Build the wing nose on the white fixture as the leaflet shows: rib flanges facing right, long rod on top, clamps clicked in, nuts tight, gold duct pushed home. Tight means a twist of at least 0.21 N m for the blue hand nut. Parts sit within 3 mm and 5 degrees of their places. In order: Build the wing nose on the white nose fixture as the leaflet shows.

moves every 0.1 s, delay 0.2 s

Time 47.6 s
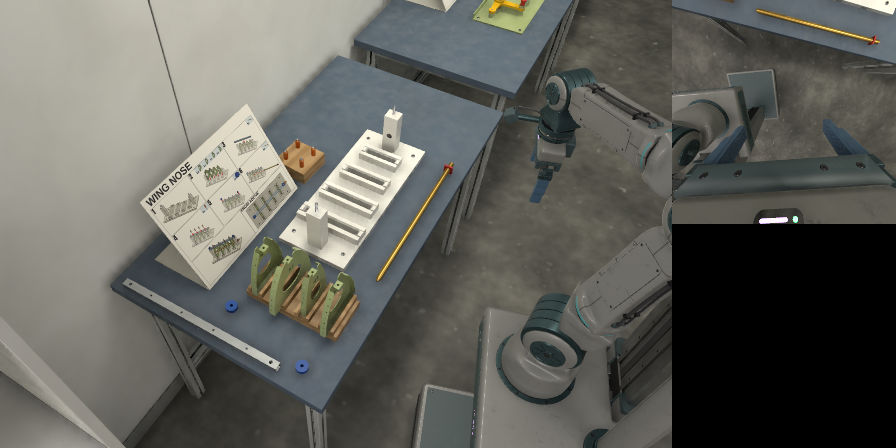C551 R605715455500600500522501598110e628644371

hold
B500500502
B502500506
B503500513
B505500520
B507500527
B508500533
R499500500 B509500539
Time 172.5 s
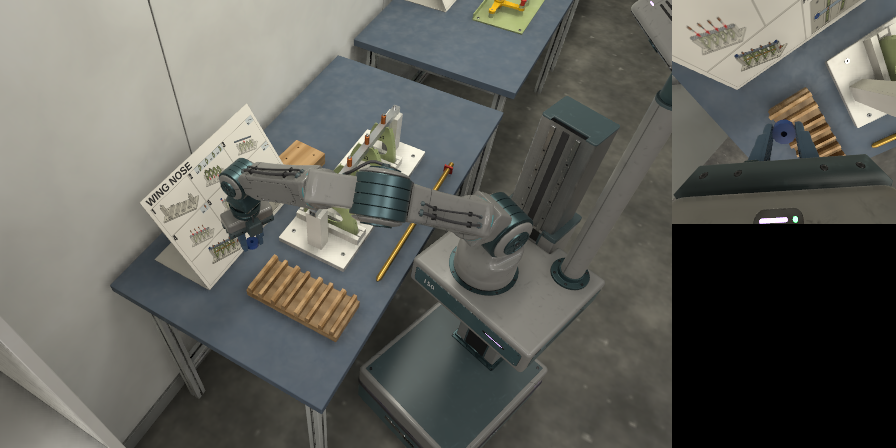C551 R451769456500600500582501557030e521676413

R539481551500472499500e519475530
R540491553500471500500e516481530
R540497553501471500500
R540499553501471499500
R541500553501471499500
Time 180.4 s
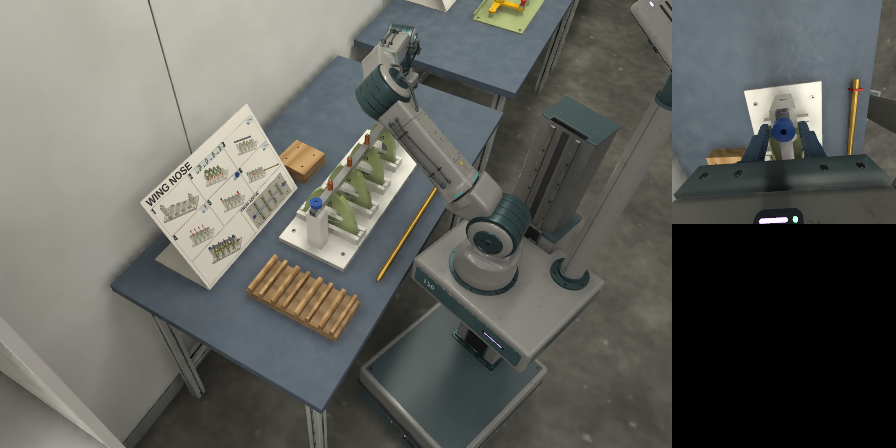C551 R543767577500600500590500456042e526686494

R501499500500440499500
R500499500500440500500e515487502
R500499500500440500500
R500500500500439500500
R500499500500439500500
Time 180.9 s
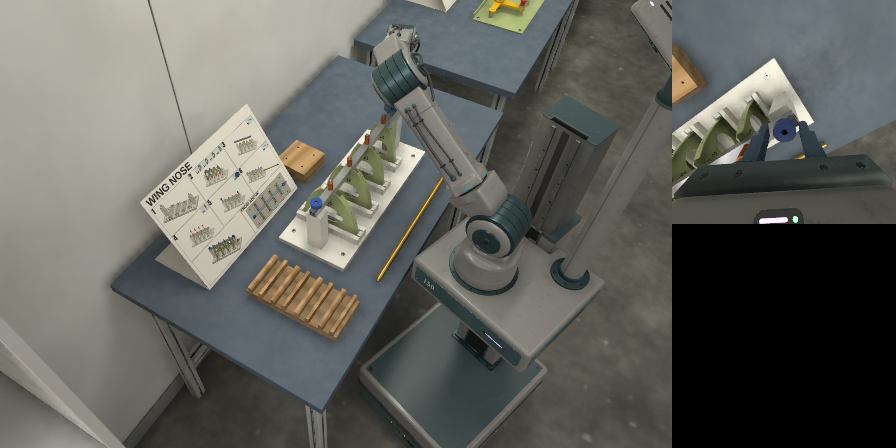C551 R543767577500600500579500561042e534678495

R501500501500440500500e516491503
R500500500500440499500
R500500500500439499500
R500499500500439500500
R500499500500440500500
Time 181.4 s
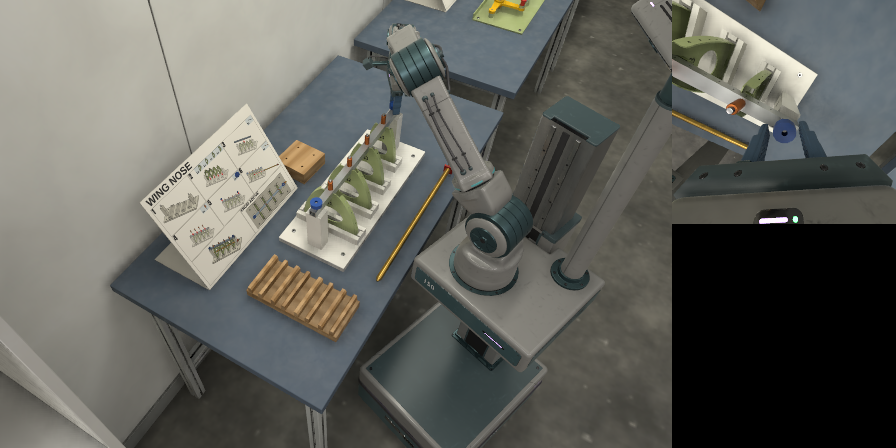C551 R543767577500600500480500598042e543673497

R500500500500442500500e515493503
R500500500500448500478
R500500500500468500500
hold
hold
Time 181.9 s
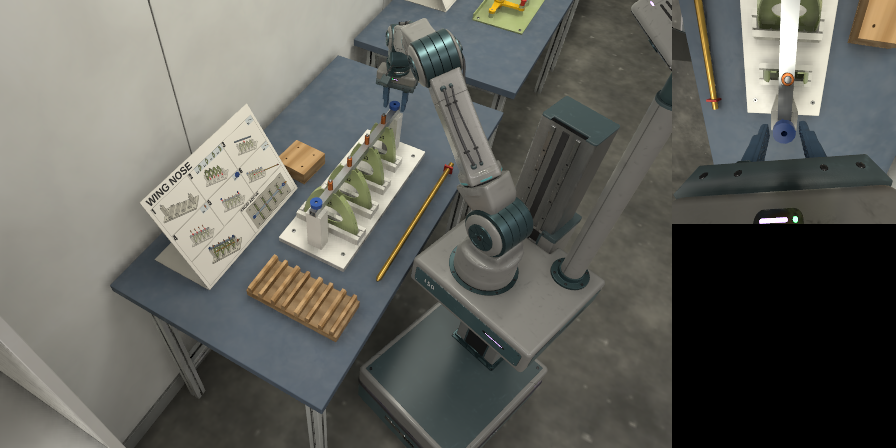C551 R543767577500600500405500530037e552669499

hold
hold
R500499500500500500500
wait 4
R500499499
hold
hold
R500499499500522500500
R500499499500545500500
R500499499500557500500
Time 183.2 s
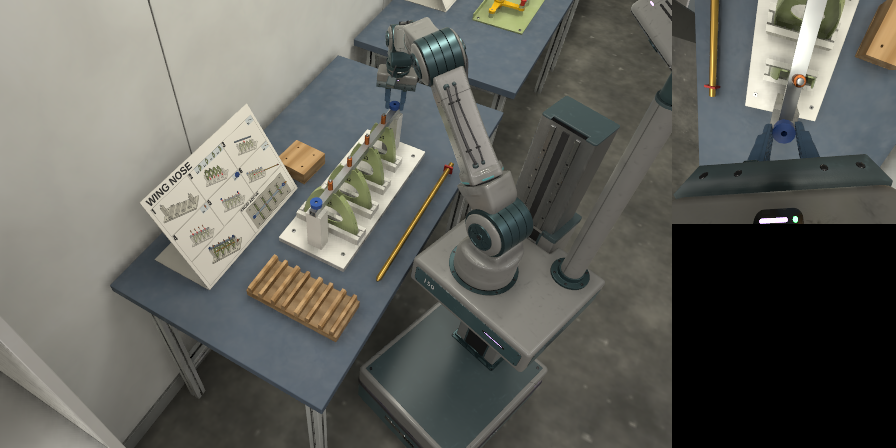C551 R543767577500600500403500523031e553669499

R500499499500559501500e481508495
R500499499500560500500
R501499499500561500500
R501499499500561500500
R501499498500561500500
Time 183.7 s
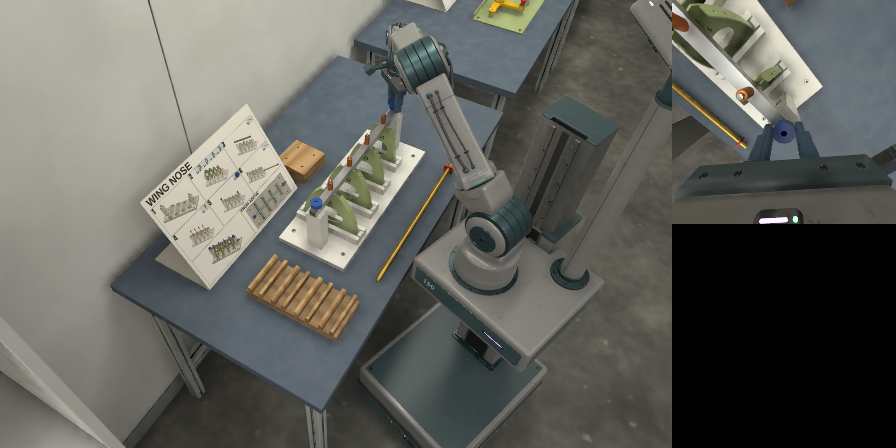C551 R543767577500600500471500596031e545672497

R500499498500561500500e480512495
R500499498500561500500
R500499498500561500500
R500499498500561500500
R500499498500561500500e482515497
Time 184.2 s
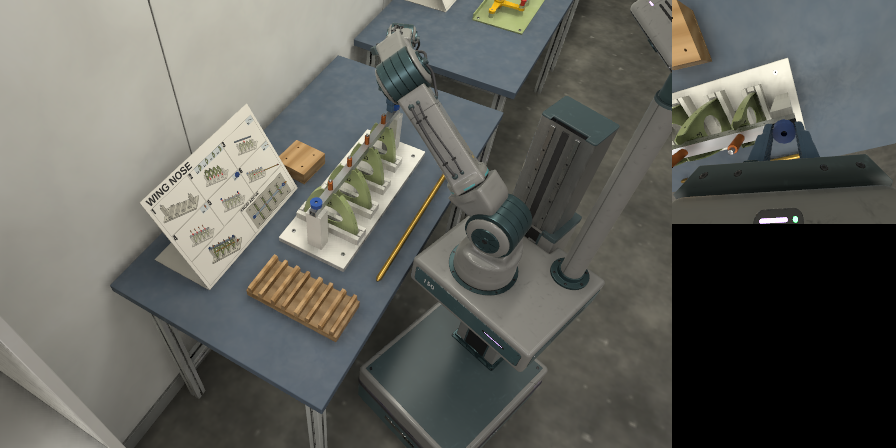C551 R543767578500600500574500568031e536678495

R500499497500560500500
R500499497500560500500
R500499497499561500500e485516498
R499499497499561500500
R499499497500561500500
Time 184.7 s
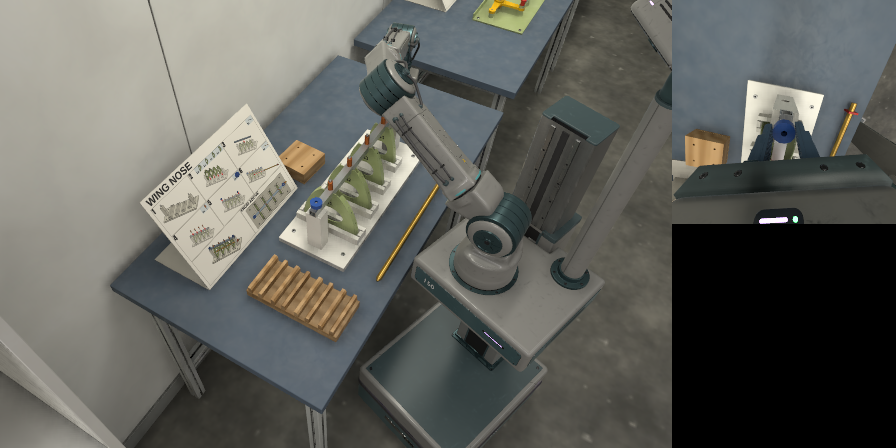C551 R543767578500600500593500464031e527685494

R499499497500561500500e488517499
R499499497500561501500
R499499498500561501500e489517499
R499499498500560500500
R499499498500558500500
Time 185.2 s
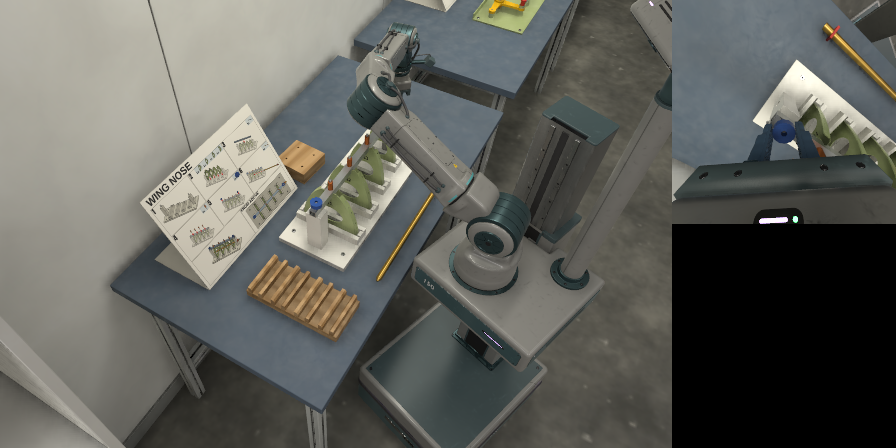C551 R544767578500600500509500400031e521693494

R499499498500552500511e492513499
R499499498500533500500
R499499498500509500500
R500500499500480500500
R500500500500457500500e505491500
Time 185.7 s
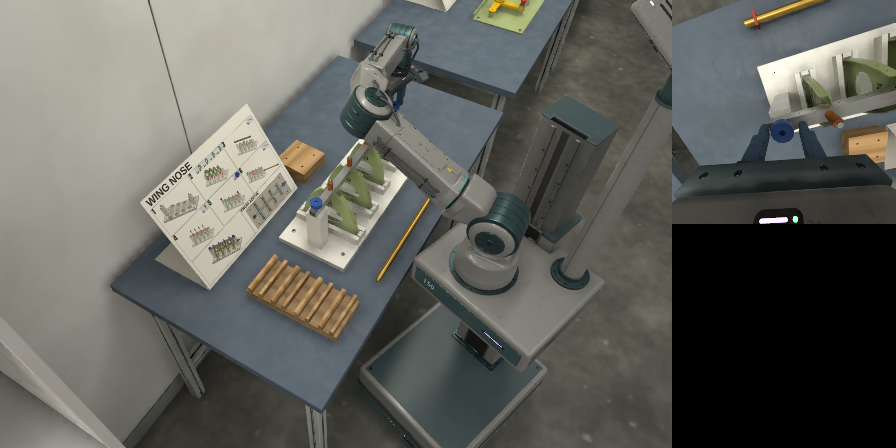C551 R543767577500600500433500426042e517700494

R500500500500445500500
R501500500500441500500
R501499501500440500500e510485501
R501499500500439500500
R500500500500439500500
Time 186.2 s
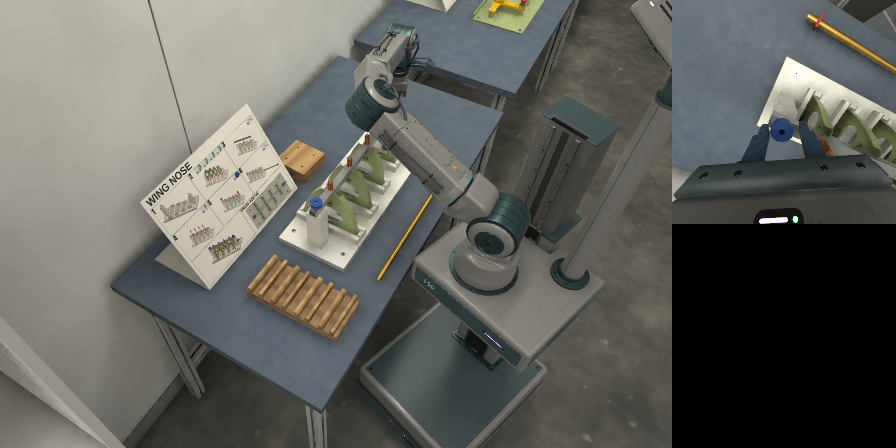C551 R543767577499600500511500401042e520695493

R500500500500439500500e511485501
R500500500500440500500
R500500500500440500500
R500499500500439500500e513486501
R501499500500439499500
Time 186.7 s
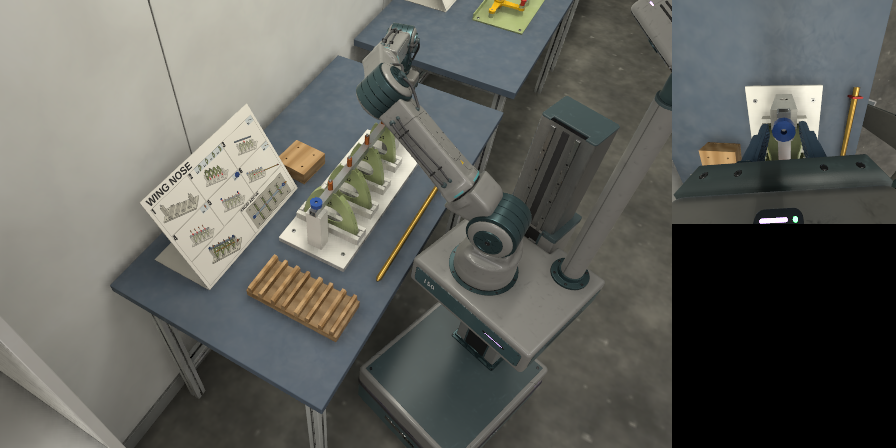C551 R543767577499600500594500466042e526687494

R500500500500440499500
R500500500500440500500
R501499500500439500500e515487502
R500499500500439500500
R500500500500440500500
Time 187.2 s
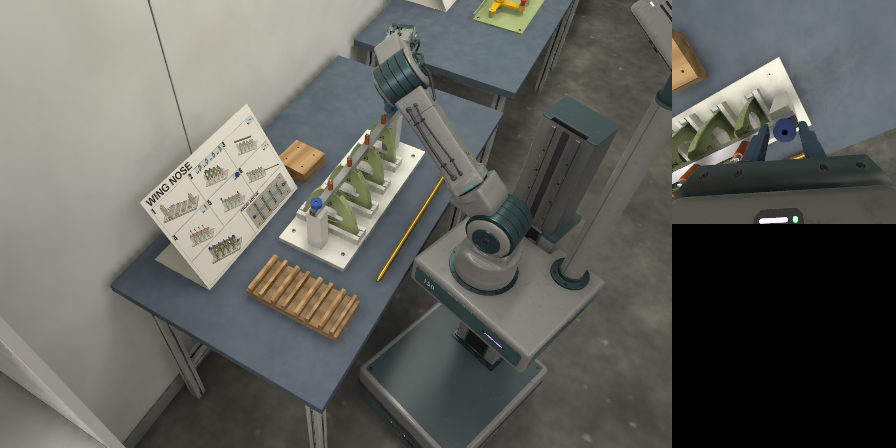C551 R543767577500600500572501569042e534679495

R501500500500440500500
R501499500500440500500e516491503
R499499500500439500500
R499500500500439500500
R501500500500440500500
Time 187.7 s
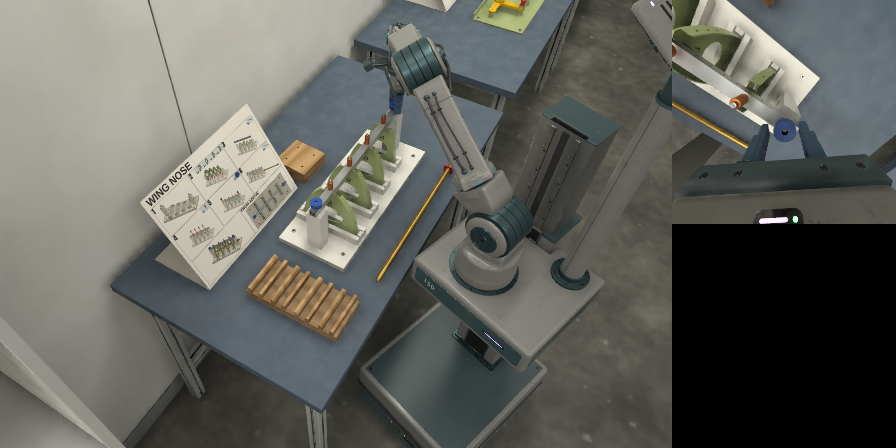C551 R543767577500600500470500595042e543673497

R501500500500442500500
R500500499500448500478
R500500500501468500500
Re500499499
R500500500500499500500
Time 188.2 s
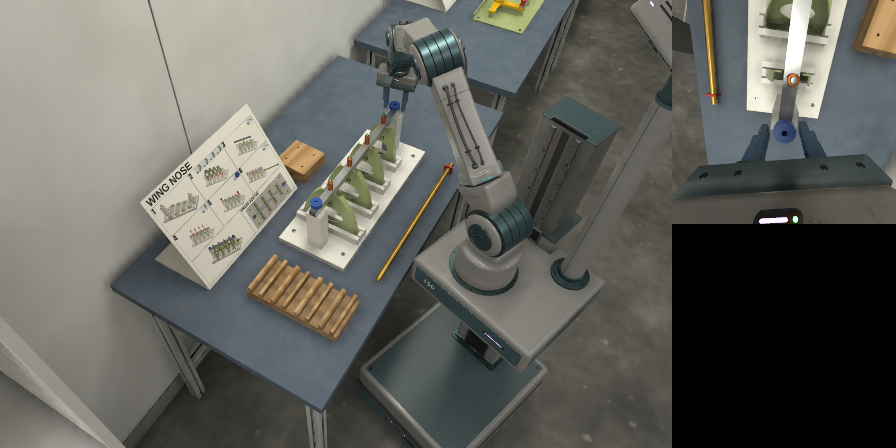C551 R543767577500600500403500525031e552669499

hold
hold
R500500500500500500500
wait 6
R500501500500522500500
R500501500500545500500
R500501500500557500500
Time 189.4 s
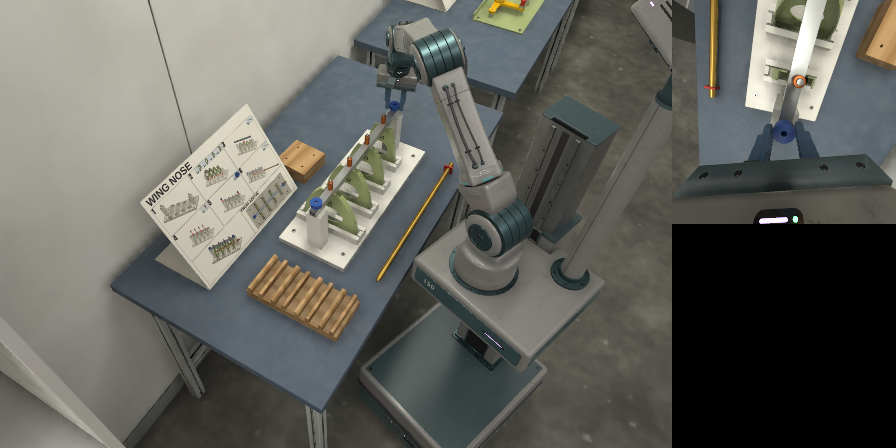C551 R543767577500600500402500521030e552669499

R501501500500560500500
R501501500500561500500e480509495
R501501499500562500500
R501501499500562500500
R501501499500561500500
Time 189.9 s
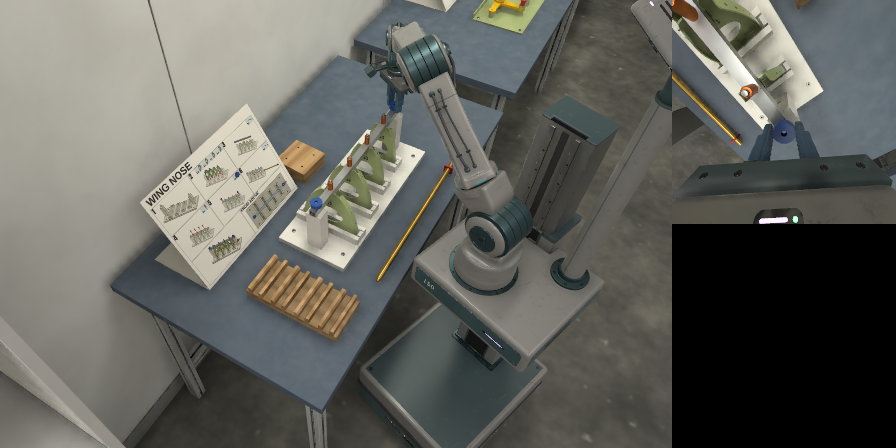C551 R543767577500600500462500592030e545672497

R501501498500561500500e480513496
R501501498500562500500
R501501498500562499500
R501501498499562499500
R500501497499561500500e482517498
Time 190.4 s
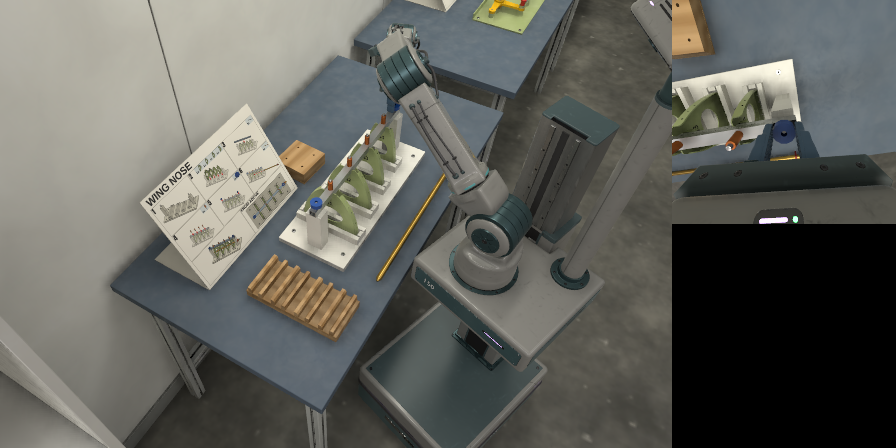C551 R543767578499600500567501574030e535678495

R500501497500561500500
R500501498500562500500
R500501498499562500500
R500501498499561500500e486518499
R499501498500561500500
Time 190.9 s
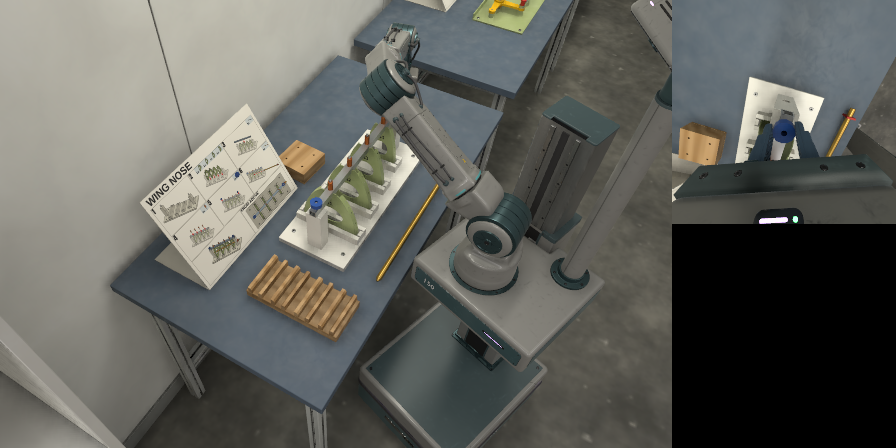C551 R543767578500600500596500472030e527686494

R499501498500562500500
R499501498500561500500e488517499
R499501498500559500500
R499501498500553500512
R499501498500533501500e494510500
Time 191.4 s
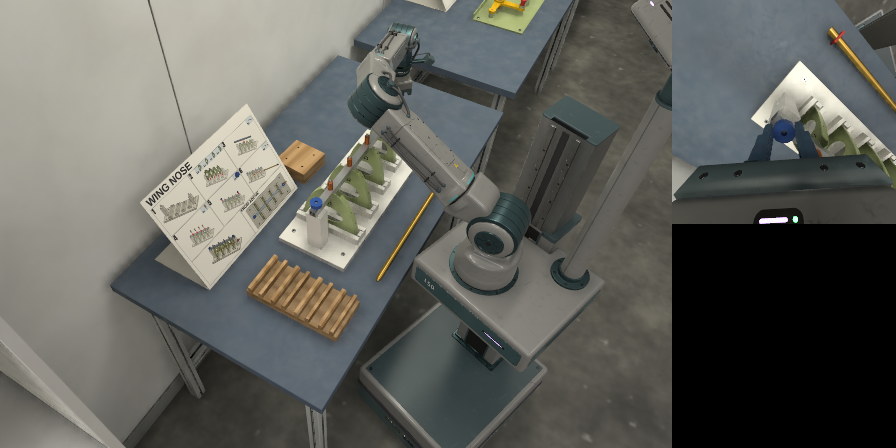C551 R544767578500600500517500401030e521694494

R499501499500509500500
R500500500500480500500
R500500500500457500500
R501499500500445500500e509485500
R501500500500441500500
